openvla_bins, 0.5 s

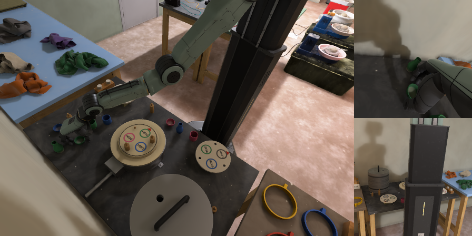R -478 111 885, -7 63 77, -99 4 -13, 57, tips 20 19 148, 31 95 150, 8 95 150, -13 49 80. Base. Camera 816, 8 -63 -78

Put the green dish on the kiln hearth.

128 129 129 128 128 128 89 128 132 128 128 121 128 128 121 128 128 128 128 128 128 128
